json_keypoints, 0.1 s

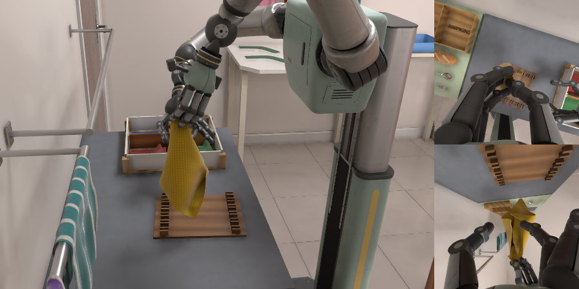R 467 -22 215, 15 82 -55, -99 17 -2, 46, tips 0 -32 145, 23 103 129, 0 31 146, -23 103 129. L 468 151 352, 42 11 -90, 22 -97 -1, 0, tips 0 6 143, 23 3 145, 0 -11 149, -23 2 145. Base. Camera 552 1204 800, -15 -89 -44, -99 15 3
{"right": {"points": [449.0, -120.6, 281.1, 499.6, -28.1, 215.1, 435.0, -16.8, 213.9], "thumb": [0.0, -32.3, 144.8], "index": [23.0, 102.8, 129.0], "middle": [0.0, 31.0, 146.4], "ring": [-23.0, 102.6, 129.0]}, "left": {"points": [417.9, 137.7, 459.9, 470.6, 141.0, 351.7, 466.2, 160.5, 352.0], "thumb": [0.0, 6.0, 143.4], "index": [23.0, 2.9, 144.8], "middle": [0.0, -10.7, 148.5], "ring": [-23.0, 2.4, 144.6]}, "base": [0.0, 0.0, 0.000]}

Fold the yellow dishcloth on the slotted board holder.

{"right": {"points": [447.1, -116.5, 279.1, 499.3, -23.3, 215.3, 434.8, -10.9, 214.5], "thumb": [0.0, -32.7, 144.8], "index": [23.0, 102.9, 129.3], "middle": [0.0, 31.2, 146.3], "ring": [-23.0, 102.5, 129.0]}, "left": {"points": [416.0, 139.5, 459.6, 468.4, 137.8, 351.2, 465.4, 157.6, 351.3], "thumb": [0.0, 0.9, 141.3], "index": [23.0, 3.2, 144.6], "middle": [0.0, -0.6, 145.1], "ring": [-23.0, 2.5, 144.5]}}
